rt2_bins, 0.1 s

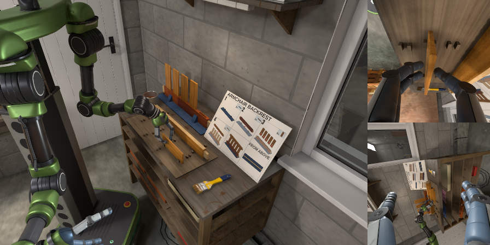R 403 -459 218, 65 67 -35, -29 -21 -93, 126, tips 0 -75 146, 12 74 147, -12 74 147. L 457 156 71, 37 -29 -88, 72 69 7, 20, tips 0 19 146, 12 -18 147, -12 -18 146. Base. Camera 712 -810 901, -14 80 -59, 99 17 0

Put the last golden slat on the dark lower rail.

0 128 128 128 128 128 128 0 128 128 128 128 128 128 128 128 128 128 128 128 128 128 128 234 128 127 128 128 128 128 128 128 128 128 128 128
